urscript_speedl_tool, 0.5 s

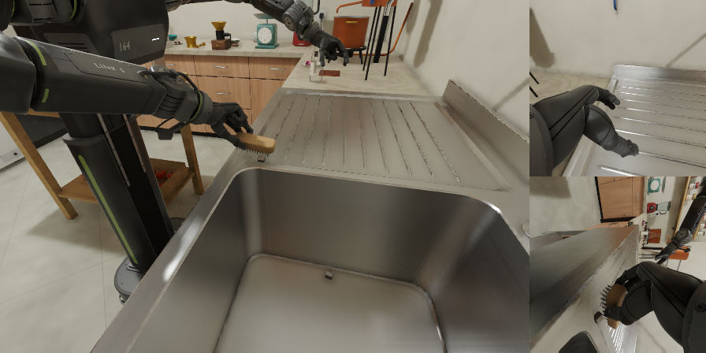R -52 268 513, 68 72 -14, 20 0 98, 28, tips 11 17 104, 19 57 105, 2 58 105, -9 36 47, -18 35 43. L 228 181 894, 17 77 -62, -96 0 -26, 71, tips 13 2 104, 20 -81 105, 6 -80 106, -8 -34 55, -18 -33 50. Camera 1203, -1 58 81, 100 2 0

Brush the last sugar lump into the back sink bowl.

speedl(in_tool([0.000, -0.078, -0.006, 0.00, 0.00, 0.00]), a=5) # right
rq_move(214) # right
set_thumb([0.000, 0.000, 0.000]) # right
set_index([0.000, 0.000, 0.000]) # right
set_middle([0.000, 0.000, 0.000]) # right
set_ring([0.000, 0.000, 0.000]) # right
set_little([0.000, 0.000, 0.000]) # right
speedl(in_tool([0.000, 0.000, 0.000, 0.00, 0.00, 0.00]), a=5) # left
rq_move(31) # left
set_thumb([0.000, 0.000, 0.000]) # left
set_index([0.000, 0.000, 0.000]) # left
set_middle([0.000, 0.000, 0.000]) # left
set_ring([0.000, 0.000, 0.000]) # left
set_little([0.000, 0.000, 0.000]) # left
